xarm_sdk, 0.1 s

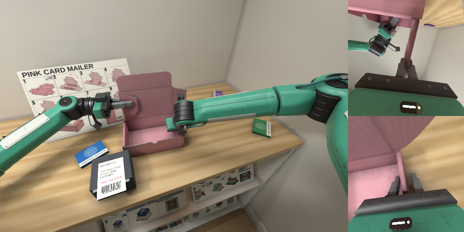R 604 21 23, 52 13 -84, 28 -96 3, 34. L 593 213 168, 28 -96 -2, 96 28 4, 8. Base. Camera 135 5 489, 77 5 -64, 7 -100 0
right.set_servo_cartesian([604.4, 20.8, 23.1, 177.9, -32.5, 17.7])
right.set_gripper_position(259)
left.set_servo_cartesian([592.7, 213.3, 168.1, 118.8, 87.2, 45.2])
left.set_gripper_position(61)
base.move(0.0, 0.0, 0.0)

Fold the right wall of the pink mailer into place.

right.set_servo_cartesian([609.0, 15.9, 9.9, 172.2, -34.9, 17.4])
left.set_servo_cartesian([593.6, 213.5, 160.8, 143.6, 87.0, 69.9])
left.set_gripper_position(0)
base.move(0.0, -0.2, 0.0)
